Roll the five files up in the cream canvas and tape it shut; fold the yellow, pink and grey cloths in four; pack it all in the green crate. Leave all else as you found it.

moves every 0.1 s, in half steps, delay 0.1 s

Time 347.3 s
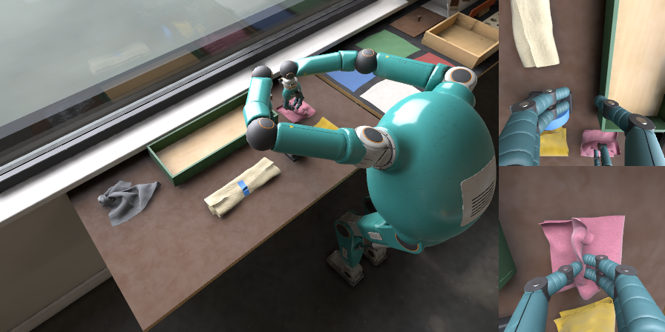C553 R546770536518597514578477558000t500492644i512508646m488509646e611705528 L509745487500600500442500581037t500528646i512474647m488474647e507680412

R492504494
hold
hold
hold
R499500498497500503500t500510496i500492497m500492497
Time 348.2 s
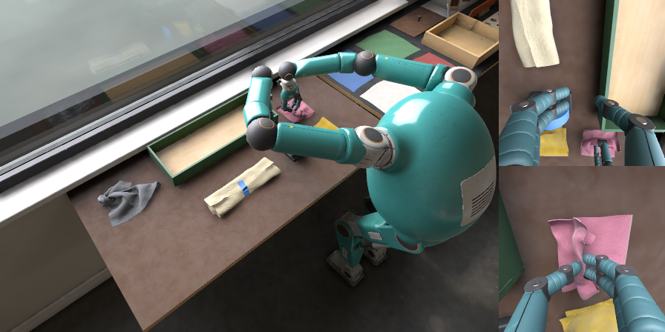C553 R544770534516598512578480559001t500491644i512509646m488510646e609706526 L509745487500600500442500581037t500528646i512474647m488474647e507680412

R497500497494500506500t500494501i500505501m500505501
R494500496492500509500t500494500i500506500m500506500
R495498497493500511500t500497500i500503500m500503500
R495498497493500511500t500495500i500505500m500506500
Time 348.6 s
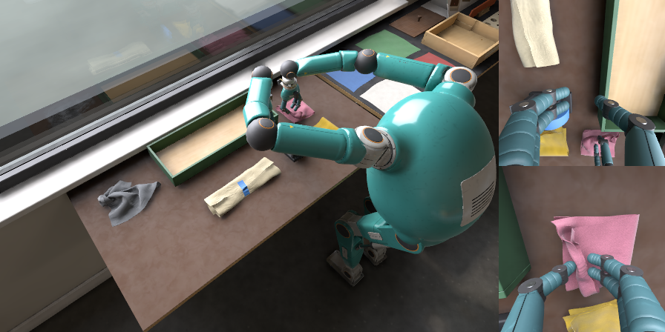C553 R543770534511599508579487560018t500482646i512517647m488517647e611706530 L509745487500600500442500581037t500528646i512474647m488474647e507680412

R494498496490500509500t500497500m500504500
R494498494490500509500t500494500i500506500m500506500
R494498496493500511500
R497500497
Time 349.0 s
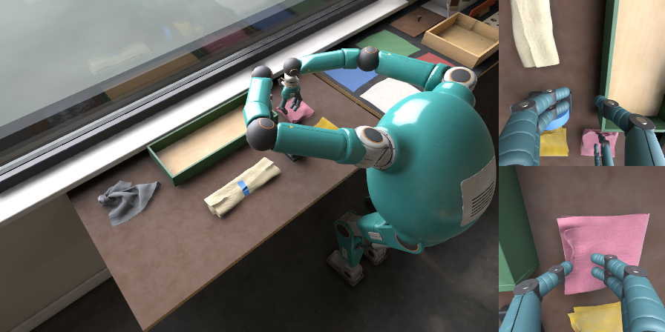C553 R542770533503600502580497560028t500477646i512522647m488522647e615706534 L509745487500600500442500581037t500528646i512474647m488474647e507680412

hold
R499500498498500501500
hold
hold
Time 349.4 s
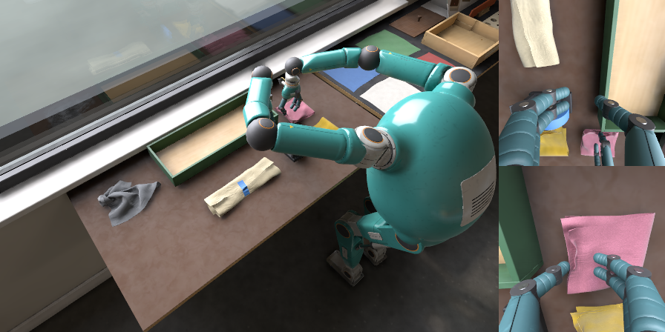C553 R541770532500600500580500560034t500474646i512525647m488525647e616706536 L509745487500600500442500581037t500528646i512474647m488474647e507680412

R500494500
R500488500
R501482502
R501478502
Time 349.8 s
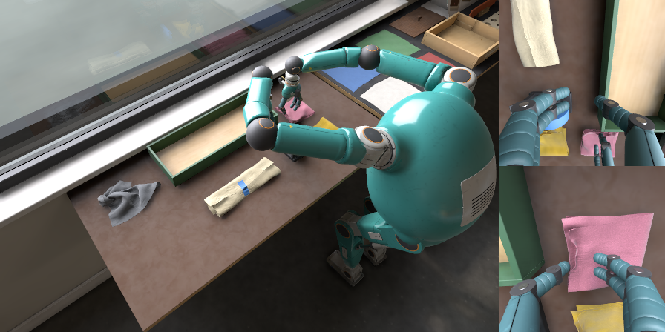C553 R541768532500600500580500560034t500474646i512525647m488525647e616706536 L509745487500600500442500581037t500528646i512474647m488474647e507680412

R501472502 L500500500500498500500
R503468501500504500500
R508466506500516500500 L504500505
R516462512500528500500 L507500510
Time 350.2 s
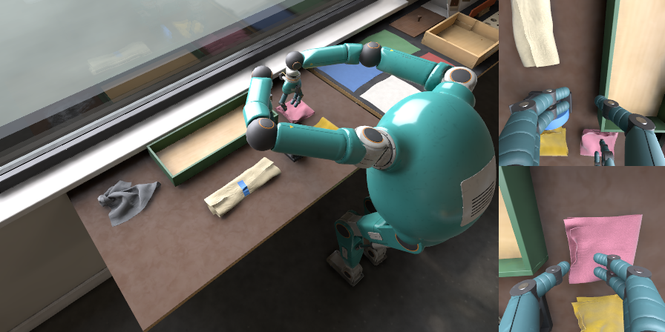C553 R542762532500600500581500559034t500474646i512525647m488525647e616703537 L509745487500600500441500581037t500528646i512474647m488474647e507680412

R524460517500532500500 L514498517
R532460521499532498500 L517496522
R537464524499534498500 L521496527
R538470526500534500500 L524498528
